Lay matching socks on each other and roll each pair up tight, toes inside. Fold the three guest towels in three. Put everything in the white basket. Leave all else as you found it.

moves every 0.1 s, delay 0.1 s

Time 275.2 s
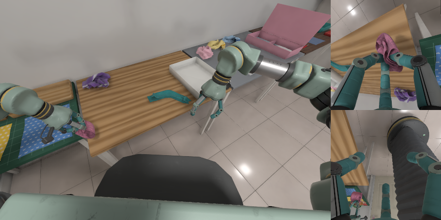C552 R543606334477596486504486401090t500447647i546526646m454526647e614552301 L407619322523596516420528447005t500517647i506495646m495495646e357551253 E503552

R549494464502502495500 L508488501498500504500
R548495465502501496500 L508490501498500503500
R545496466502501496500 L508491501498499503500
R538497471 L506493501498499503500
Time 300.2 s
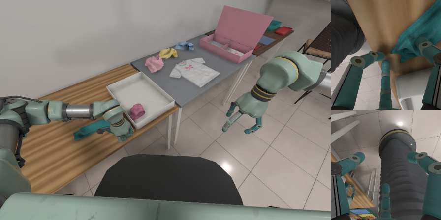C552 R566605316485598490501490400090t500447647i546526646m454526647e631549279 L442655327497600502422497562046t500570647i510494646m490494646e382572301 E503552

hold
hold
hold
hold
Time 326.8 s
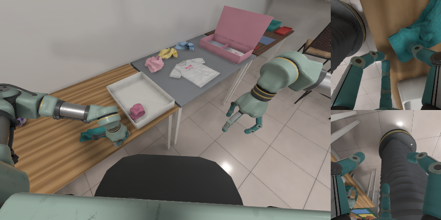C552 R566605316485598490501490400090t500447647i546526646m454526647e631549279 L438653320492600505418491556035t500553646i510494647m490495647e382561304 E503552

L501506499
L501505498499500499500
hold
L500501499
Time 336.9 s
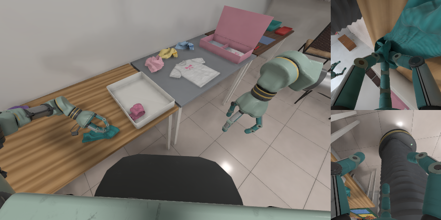C552 R566605316485598490501490400090t500447647i546526646m454526647e631549279 L416649334575563482439578514003t500513647i506495646m495495646e370573286 E503552

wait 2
L501499499501500503500
L501498499502501507500
L501498499503501512500e496485500
L502498499505502516500
L502499498506502519500
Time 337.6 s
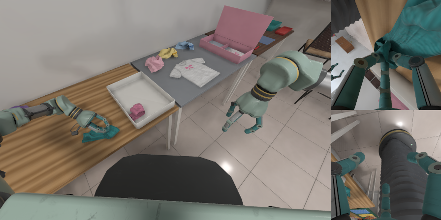C552 R571612318485598490501490400090t500447647i546526646m454526647e635556281 L420656337572567482435574516003t500513647i506495646m495495646e374578288 E503552

L502499498507503521500
L502499499507503523500
L503499499507503523500t500491496
L503500499507503524500
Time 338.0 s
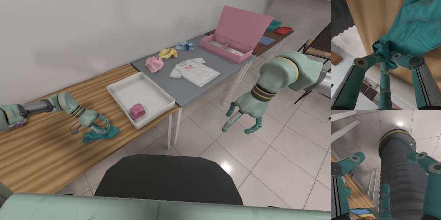C552 R566605316485598490501490400090t500447647i546526646m454526647e631549279 L416650334555582485421557522003t500514647i506496646m495495646e367565284 E503552

L503500499507503524500
L503501499507503524500m508507495
L503501499508503524500t500491496
L503502499508503524500
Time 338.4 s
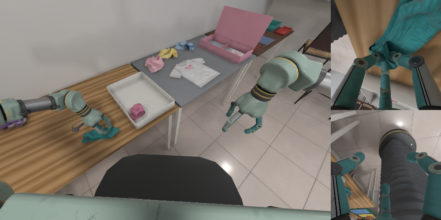C552 R566605316485598490501490400090t500447647i546526646m454526647e631549279 L416651334532594490410534528003t500514647i506496646m495495646e367560286 E503552

L503502499509503524500m508506495
L503502499508503523500i492505495
L503502499509502523500t500491496e519494525
L503502499508502522500m507506495
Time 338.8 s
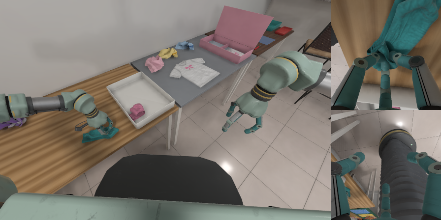C552 R566605316485598490501490400090t500447647i546526646m454526647e631549279 L416652334507600497406508533003t500514647i505496646m495495646e370558291 E503552

L503503498508501521500
L502503499507501518500t500491496m507505496
L501503498505501514500m507505496
L500503499503501509500
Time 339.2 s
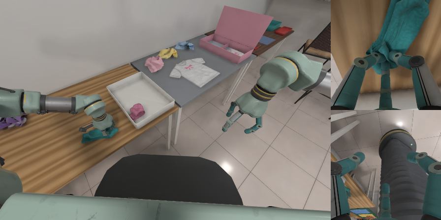C552 R566605316485598490501490400090t500447647i546526646m454526647e631549279 L416653334485599506407484534003t500515648i506497646m495496646e376556298 E503552

L499502499
hold
hold
hold
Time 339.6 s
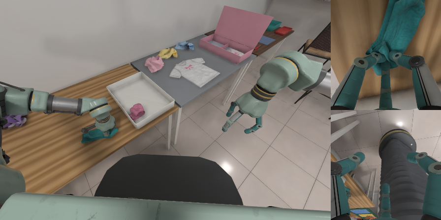C552 R566605316485598490501490400090t500447647i546526646m454526647e630549279 L417653334478597509409476534003t500515648i505497646m495496646e378556301 E503552

Lt500504499i504498501m495498501
hold
Lt500504499i504497501
Lt500506500
Lt500507500i503498501
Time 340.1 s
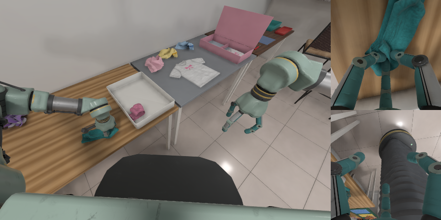C552 R566605316485598490501490400090t500447647i546526646m454526647e631549279 L416653335477597509409476534008t500519647i507496645m493496645e379556301 E503552

Lt500507500
Lt500508500
Lt500509501
Lt500509501
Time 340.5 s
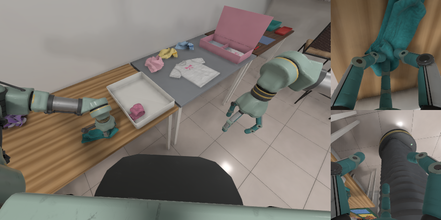C552 R566605316485598490501490400090t500447647i546526646m454526647e631549279 L416653334477597509409476534014t500527647i507496645m493496645e379556301 E503552

Lt500509501
Lt500509500
Lt500508500
Lt500508499
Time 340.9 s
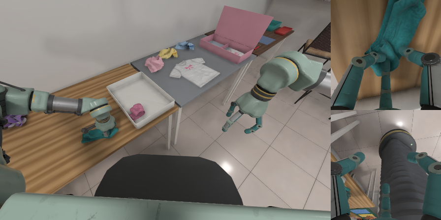C552 R566605316485598490501490400090t500447647i546526646m454526647e631549279 L416653334477597509409476534021t500538648i507496645m493496645e379556301 E503552

Lt500508499
Lt500508499
L499499498t500509499
L499497498
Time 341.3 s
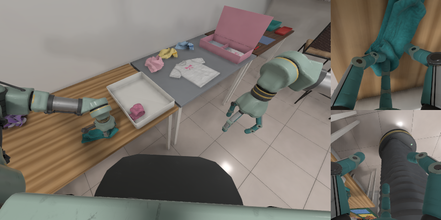C552 R566605316485598490501490400090t500447647i546526646m454526647e631549279 L416653334477597509409476534028t500548647i507496645m493496645e379556301 E503552

L498493499
L498490499t500501500
L498487499
L499486499
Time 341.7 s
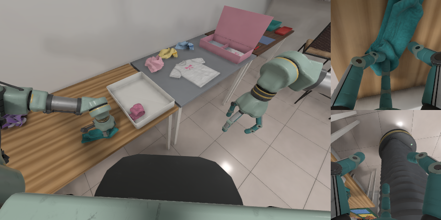C552 R566605316485598490501490400090t500447647i546526646m454526647e631549279 L416652334477597509409476534034t500554646i509495646m491495646e378555301 E503552

L500488498
L500490499
L501493498500501499500
L502494498500502499500
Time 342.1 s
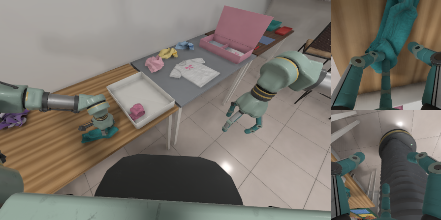C552 R566605316485598490501490400090t500447647i546526646m454526647e631549279 L416648334478597508409476534035t500554647i510495646m490494646e377553300 E503552

L504496497499502498500
L506496496499503498500
L509496495
L511496494499503498500
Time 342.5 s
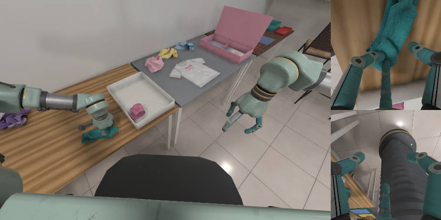C552 R566605316485598490501490400090t500447647i546526646m454526647e631549279 L417647334479597508409478536035t500554647i510494646m490494646e377553299 E503552

L513497493
L514497492499503498500e506499506
L515498492e508499508
L517498491500503498500
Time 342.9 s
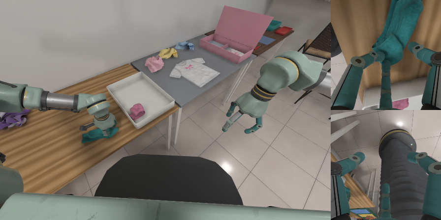C552 R566605316485598490501490400090t500447647i546526646m454526647e631549279 L421646332481598508410480539035t500554647i510494646m490494646e378553300 E503552

L518498491500503498500
L517498491
L516498491499502499500
L514499493499502499500
